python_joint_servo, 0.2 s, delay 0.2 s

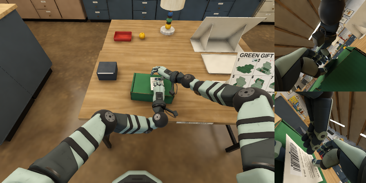R joints 87 30 44 62 -34 -13 -76, 670 -104 102, 40 47 -79, 49 61 62, 24, tips 13 22 104, 18 58 105, 3 59 105, -11 59 102. L joints 65 -15 49 57 -72 77 -122, 582 -119 106, 83 0 -56, -56 2 -83, 19, tips 13 -22 104, 17 -54 106, 3 -53 105, -10 -52 102. Torso joints 722. Base. Head 0 53. Camera 129 -2 667, 60 0 -80, 0 -100 0
right.servo_j([1.511, 0.518, 0.769, 1.079, -0.588, -0.236, -1.326])
right.gripper.move(0.024)
right.move_thumb(0.013, 0.022, 0.104)
right.move_index(0.018, 0.058, 0.105)
right.move_middle(0.003, 0.059, 0.105)
right.move_ring(-0.011, 0.059, 0.102)
left.servo_j([1.132, -0.254, 0.849, 0.997, -1.252, 1.339, -2.122])
left.gripper.move(0.019)
left.move_thumb(0.013, -0.022, 0.104)
left.move_index(0.017, -0.054, 0.106)
left.move_middle(0.003, -0.053, 0.105)
left.move_ring(-0.010, -0.052, 0.102)
torso.move(0.722)
base.move(0.000, 0.000, 0.000)
head.move(-0.001, 0.919)

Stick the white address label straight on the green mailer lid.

right.servo_j([1.502, 0.516, 0.770, 1.070, -0.589, -0.239, -1.326])
right.gripper.move(0.033)
right.move_thumb(0.012, 0.013, 0.105)
right.move_index(0.017, 0.059, 0.106)
right.move_middle(0.003, 0.058, 0.106)
left.servo_j([1.144, -0.264, 0.815, 1.015, -1.300, 1.375, -2.148])
left.move_thumb(0.012, -0.021, 0.104)
left.move_index(0.018, -0.053, 0.106)
left.move_ring(-0.010, -0.053, 0.102)
